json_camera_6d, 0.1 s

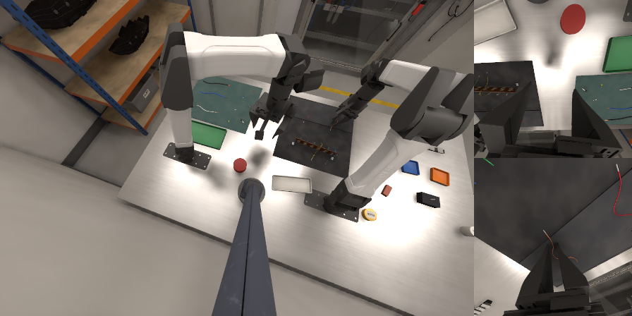R 435 -155 703, 1 35 93, -63 -72 28, 14. L 94 -95 553, 2 36 93, -83 -52 21, 75. Camera 617, 0 -36 -93
{"right": {"position": [0.435, -0.155, 0.703], "rotation": [-0.775, 0.593, -0.219, -0.632, -0.723, 0.279], "gripper": 0.014}, "left": {"position": [0.094, -0.095, 0.553], "rotation": [-0.560, 0.778, -0.286, -0.828, -0.519, 0.211], "gripper": 0.075}}

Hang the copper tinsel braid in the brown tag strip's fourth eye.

{"right": {"position": [0.435, -0.153, 0.705], "rotation": [-0.772, 0.596, -0.222, -0.636, -0.720, 0.279], "gripper": 0.014}, "left": {"position": [0.094, -0.095, 0.553], "rotation": [-0.560, 0.778, -0.286, -0.829, -0.519, 0.211], "gripper": 0.075}}
